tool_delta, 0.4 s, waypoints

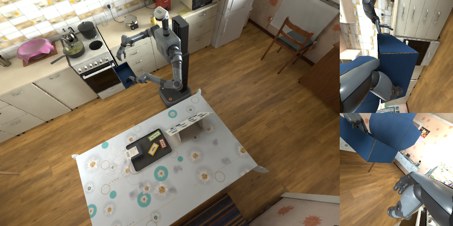R -650 1237 1361, -13 97 -19, -56 -23 -79, 46, tips 16 16 124, 26 78 125, 6 78 124, -15 79 121. L -521 1240 973, -68 68 -27, 50 15 -85, 3, tips 17 -33 123, 24 -53 125, 6 -53 124, -13 -52 121. Base. Camera 1403, -6 89 44, 100 7 0

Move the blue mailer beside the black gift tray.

R499498499500500500499t500500500i500500500r500500500 L500498498500500500497t504470487i499517493m500507496r500505498 B509500503
